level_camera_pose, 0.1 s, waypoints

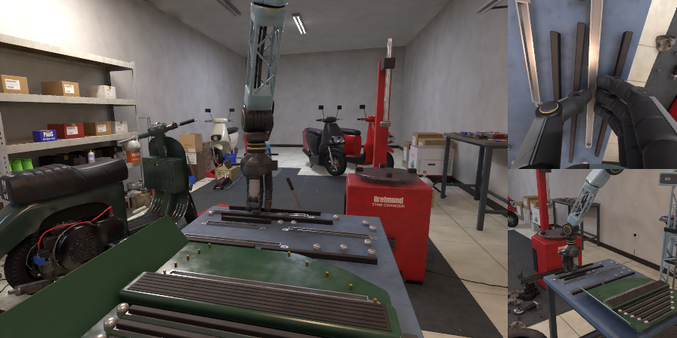R 5 295 924, -1 100 0, 19 0 98, 4, tips 0 -13 176, 30 15 178, 0 15 178, -30 14 178. Camera 1142, 0 18 98, 100 2 0
R501574481499600500519500598004t500500500i500500500m500500500r500500500

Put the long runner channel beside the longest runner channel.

R501574481499600500519500598002t500507496i500487495r500487495
